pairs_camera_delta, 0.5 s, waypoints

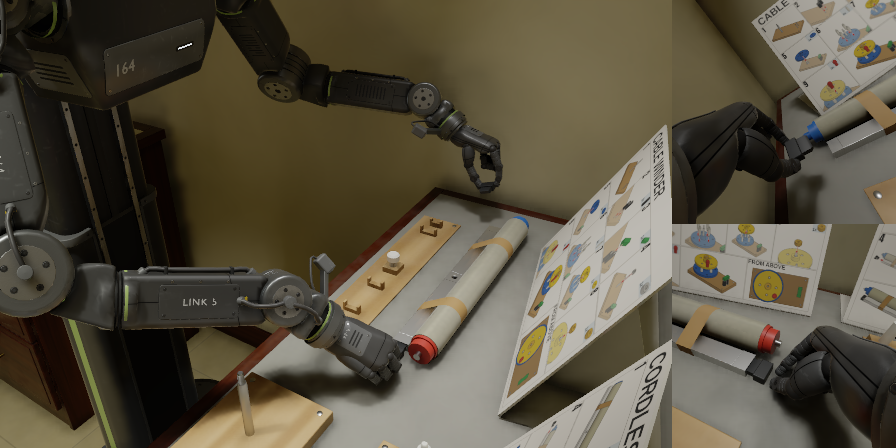R 73 194 893, 33 49 81, 83 25 -49, 0, tips 13 30 105, 13 48 106, 5 37 62, -8 34 55, -18 33 50. L 294 -81 1201, 24 94 23, -84 8 54, 11, tips 13 -24 105, 13 -56 105, 6 -38 53, -9 -35 47, -18 -35 43. Base. Camera 639, -4 -86 -51

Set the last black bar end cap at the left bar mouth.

R: position x=+0 y=+1 z=+0 rotation rx=+0.1 ry=+0.0 rz=+0.0 thumb thumb_x=-1 thumb_y=+0 thumb_z=+0 index index_x=+0 index_y=+1 index_z=+0 middle middle_x=+0 middle_y=+0 middle_z=+0 little little_x=+0 little_y=+0 little_z=+0 | L: position x=+32 y=+65 z=+14 rotation rx=+6.3 ry=-5.0 rz=+17.6 grip=-11 thumb thumb_x=+2 thumb_y=-18 thumb_z=-6 index index_x=+2 index_y=+19 index_z=-6 middle middle_x=+0 middle_y=+1 middle_z=+0 ring ring_x=+0 ring_y=+0 ring_z=+0 little little_x=+1 little_y=+1 little_z=+1 | base forward=+0 left=+0 turn_left=+0.0
